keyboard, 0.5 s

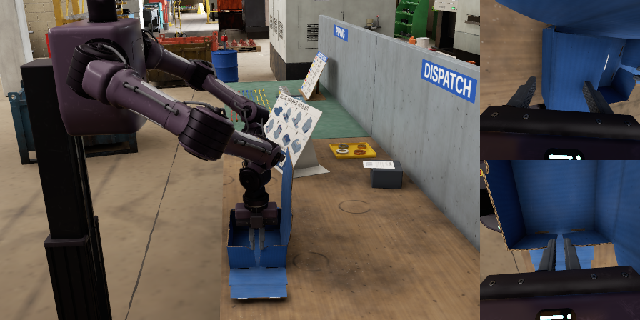R 23 681 1209, 0 100 6, 100 0 -1, 13. L 24 659 1433, 0 94 -34, -1 -34 -94, 76. Base. Camera 759, -1 34 94, 100 4 0

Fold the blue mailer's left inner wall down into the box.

L> f9 s4 i3
